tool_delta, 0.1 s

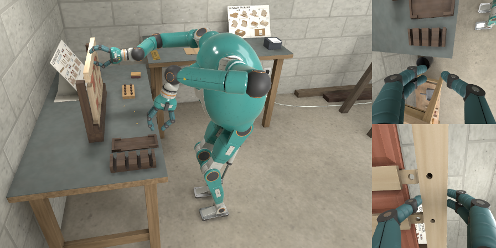R -482 584 1454, -98 0 -19, 0 -100 0, 44, tips 0 -30 145, 12 31 146, -12 31 146. L -105 680 961, -29 96 -5, 94 29 16, 27, tips 0 23 146, 12 -22 147, -12 -22 147. Base. Camera 1703, 1 57 82, 100 -1 0

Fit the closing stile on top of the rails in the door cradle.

R500495500500500500485t500529489i500477493m500477493 L500500500500500500501t500501500i500500500m500500500 B500500500
